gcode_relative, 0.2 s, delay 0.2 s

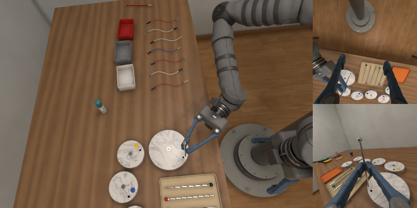R 569 -188 143, 96 27 -5, 27 -96 -7, 4. L 415 -27 211, 0 0 -100, 41 91 0, 124. Camera 690 -87 814, -16 -40 -90, -87 50 -7

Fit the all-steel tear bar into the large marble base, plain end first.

T1 G91 G1 X-0.1 Y-0.7 Z-0.6 A-0.1 B0.3 C0.4 S0.0
